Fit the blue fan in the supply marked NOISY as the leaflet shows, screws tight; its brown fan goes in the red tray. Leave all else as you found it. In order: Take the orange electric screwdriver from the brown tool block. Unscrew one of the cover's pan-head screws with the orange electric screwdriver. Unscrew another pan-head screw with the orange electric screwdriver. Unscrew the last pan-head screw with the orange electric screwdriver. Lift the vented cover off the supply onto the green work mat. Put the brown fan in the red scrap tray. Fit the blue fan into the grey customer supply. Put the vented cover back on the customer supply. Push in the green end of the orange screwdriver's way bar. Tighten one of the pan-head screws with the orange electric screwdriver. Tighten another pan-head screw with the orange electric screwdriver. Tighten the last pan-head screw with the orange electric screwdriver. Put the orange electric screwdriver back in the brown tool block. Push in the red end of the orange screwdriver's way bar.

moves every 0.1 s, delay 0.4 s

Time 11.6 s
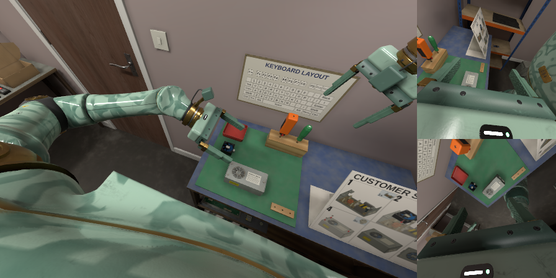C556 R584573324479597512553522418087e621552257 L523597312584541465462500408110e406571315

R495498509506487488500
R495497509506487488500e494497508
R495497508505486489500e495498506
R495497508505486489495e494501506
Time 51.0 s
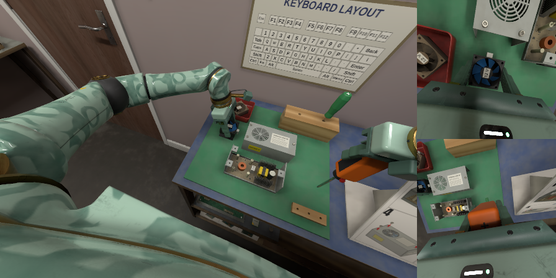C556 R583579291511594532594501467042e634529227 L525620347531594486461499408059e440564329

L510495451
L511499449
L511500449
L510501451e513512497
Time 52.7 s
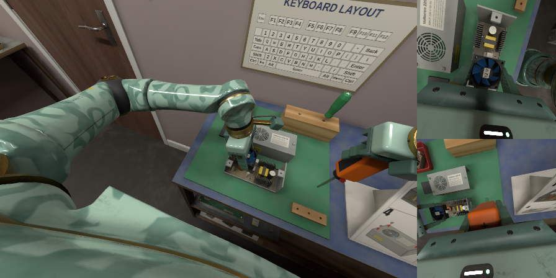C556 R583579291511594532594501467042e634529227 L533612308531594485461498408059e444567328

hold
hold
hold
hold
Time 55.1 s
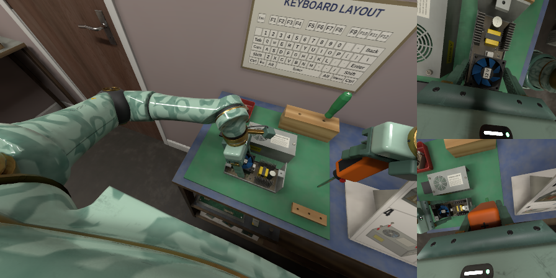C556 R583579291511594532594501467042e634529227 L533622308532593483462496408076e443573325

L514476493503501502520
L524482488502500503500
L528487487502500502500
L518493492
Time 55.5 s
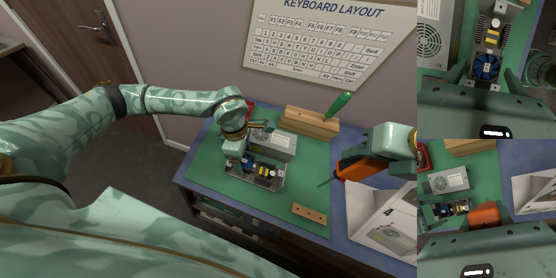C556 R583579291511594532594501467042e634529227 L533614308531594485461498408089e444567327

L505497497
hold
hold
L508499518500500500503
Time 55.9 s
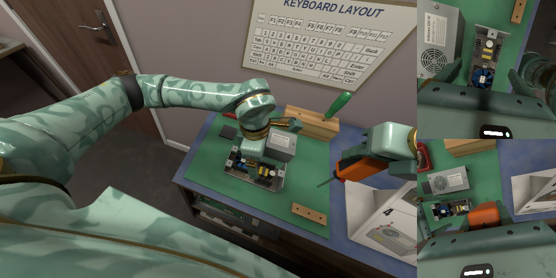C556 R583579291511594532594501467042e633529227 L542608304529595488461500408104e454564329

L516498537500500501504
L519497544e514493500
L519497543
L518497543
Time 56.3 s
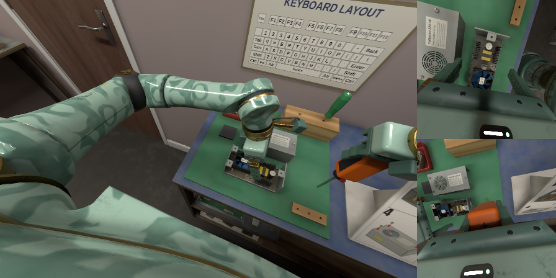C556 R583579291511594532594501467042e634529227 L543608307529595488461500408105e457563329

L517497540
L511498525
L504499508
hold
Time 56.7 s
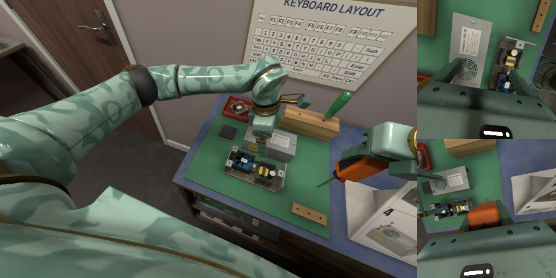C556 R583579291511594532594501467042e634529227 L552607326527595487461499408108e464559329

hold
L503515497
L506529496500498499500
L507531495
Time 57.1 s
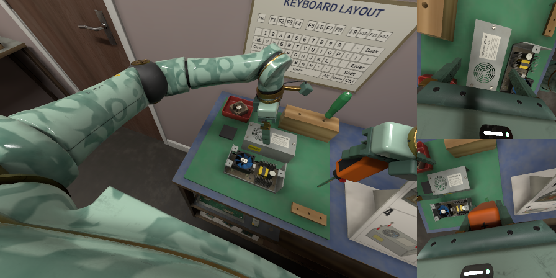C556 R583579291511594532594501467042e634529227 L555607333528595488461499408108e468557328

L507527496
L507525496501500500500
L507523496
L504515498
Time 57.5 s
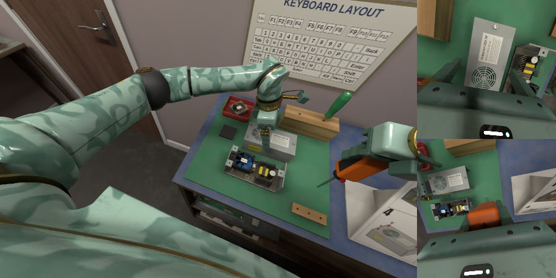C556 R583579291511594532594501467042e634529227 L557616332529595488463500407108e469562326

hold
hold
hold
L500499499500500500460
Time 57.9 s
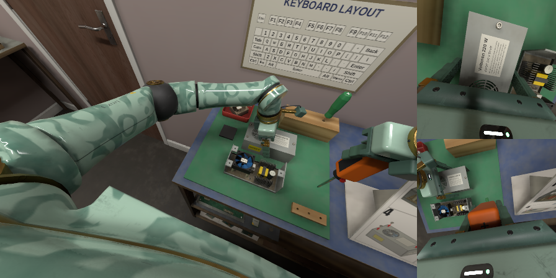C556 R583579291511594532594501467042e634529227 L560626330528595489462500407108e473567323

L500500499500500500460
L499500500500500500460
L499500500500500500490
L499496500500500500490
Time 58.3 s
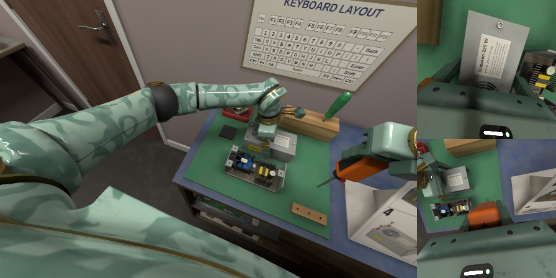C556 R583579291511594532594501467042e634529227 L560626330528595489462500407108e473567323

L499479500500500500490
L500459498e497482508
L497449495e495478509
L493452489
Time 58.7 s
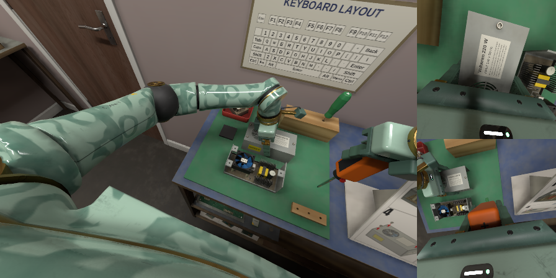C556 R583579291511594532594501467042e634529227 L559626330528595489462500407088e473567323

L484469476500501500500
L475485462
L470494456499501500500
L470498455
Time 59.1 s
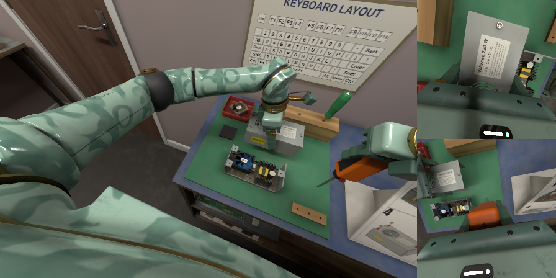C556 R583579291511594532594501467042e634529227 L558607328529595489463501407088e470559327

L476506464499501500500
L483513474
L491509486
hold
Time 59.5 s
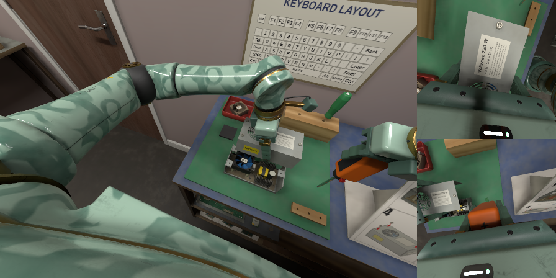C556 R583579291511594532594501467042e634529227 L548604313529595489462501408088e462559329

L499499499
hold
hold
L500499500502501503500
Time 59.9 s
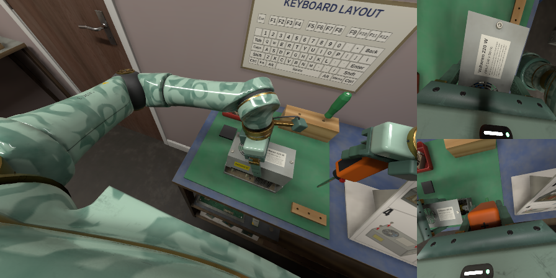C556 R583579291511594532594501467042e634529227 L542607304529595488461500408088e456563329

L499499500503501506500
L499502500502500505500
L500505500
L502505499
L503502498
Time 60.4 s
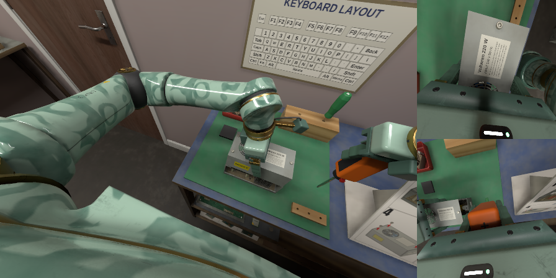C556 R583579291511594532594501467042e634529227 L542608304526596489460500408088e457562329

L502502498500500498500e498508498
L500504499499500496500
L498505500498500496500
L497505501498500496500
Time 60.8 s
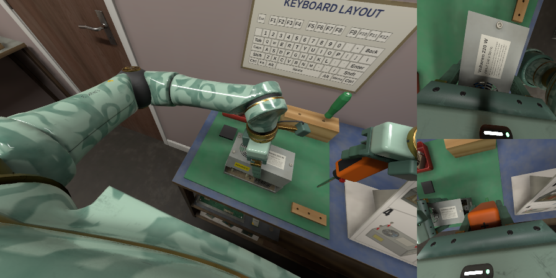C556 R583579291511594532594501467042e634529227 L543610304523597490461500408088e460561328

L498503500
hold
hold
L500513499
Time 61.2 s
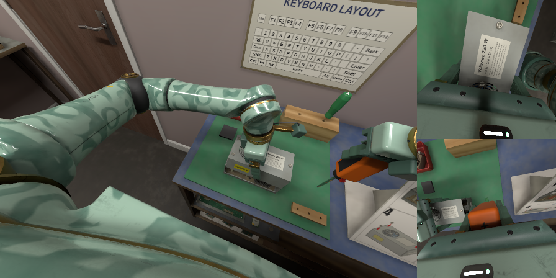C556 R583579291511594532594501467042e634529227 L542612304528595488461500408088e456566327

L500527499499499500500
L499525499
L499516500
L499508500
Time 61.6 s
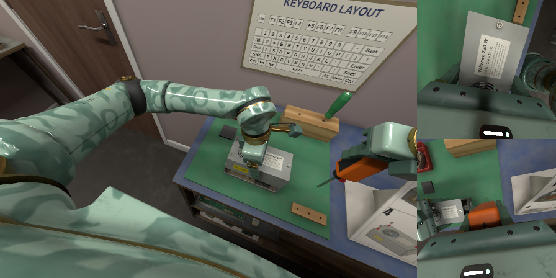C556 R583579291511594532594501467042e634529227 L542615304529595488461500408088e456568327

hold
hold
hold
L499500499
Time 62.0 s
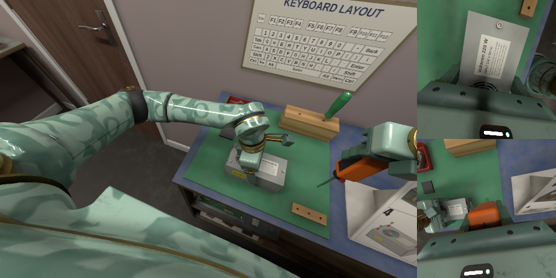C556 R583579291511594532594501467042e634529227 L542623304529595487461500408088e455572325

L499501499
L500503499
L500505499
hold
hold
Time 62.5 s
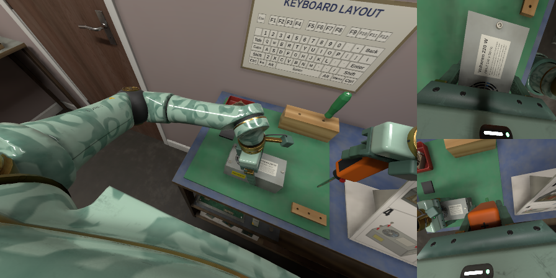C556 R583579291511594532594501467042e634529227 L542624304529595487461500408088e455572325

L499501499500500500518
hold
L500501500
L500500500
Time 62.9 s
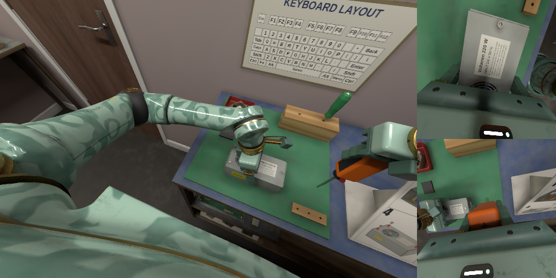C556 R583579291511594532594501467042e634529227 L542625304529595488461500408088e455573325

L500498500499500499500
L499491500497499493500
L499484500495498486500
L498481500494498483500
